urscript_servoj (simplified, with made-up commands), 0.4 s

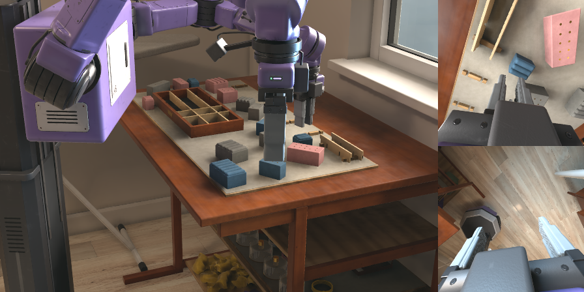R joints 151 0 -42 82 46 -91 -17, 477 -489 319, 0 0 -100, 0 -100 0, 94. L joints 93 50 78 89 -58 -97 23, 554 268 79, -1 0 -100, -71 -70 1, 20. Torso joints 683. Base. Camera 476 -1411 679, -8 92 -37, 100 9 -1
right: servoj([2.6361, 0.0036, -0.7378, 1.4378, 0.8037, -1.5808, -0.2917])
right: rq_move(0)
left: servoj([1.6160, 0.8723, 1.3698, 1.5488, -1.0183, -1.6937, 0.3947])
left: rq_move(200)
set_torso([0.683])
set_base([0.000, 0.000, 0.0000])

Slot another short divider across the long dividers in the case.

right: servoj([2.6390, 0.0012, -0.7379, 1.4417, 0.8040, -1.5810, -0.2917])
left: servoj([1.5361, 0.5960, 1.4399, 1.1783, -1.0233, -1.6994, 0.0292])
set_base([0.000, 0.000, 0.0001])
